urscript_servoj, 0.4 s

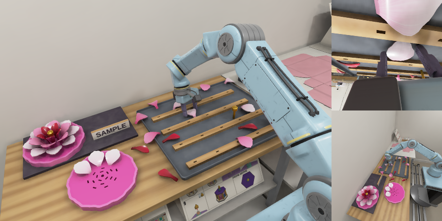R joints 7 59 14 71 -34 78 -34, 653 0 27, -25 1 -97, 33 -94 -9, 58. Torso joints 531. Base. Camera -27 386 615, 74 -32 -59, -45 -89 -8
servoj([0.1282, 1.0217, 0.2435, 1.2377, -0.5970, 1.3674, -0.5998])
rq_move(49)
set_torso([0.531])
set_base([0.000, 0.000, 0.0000])

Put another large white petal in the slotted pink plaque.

rq_move(98)
